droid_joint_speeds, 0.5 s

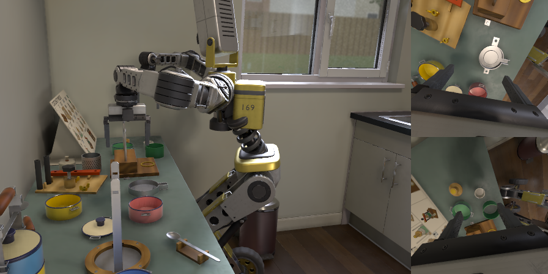R joints 115 50 -101 114 -72 91 140, 388 -188 206, 0 0 -100, -98 -22 0, 77. L joints 143 79 -133 133 -77 91 -15, 301 302 171, 0 0 -100, -91 -42 0, 110. Torso joints 240. Base. Camera -84 1312 465, 13 -96 -25, -99 -14 3

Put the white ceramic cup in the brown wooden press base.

[-0.27, 0.03, -0.08, 0.09, -0.28, -0.20, -0.61, 0.41, 0.00, 0.00, 0.00, 0.00, 0.00, 0.00, 0.00, 0.00, 0.000, 0.000, 0.000, 0.000]
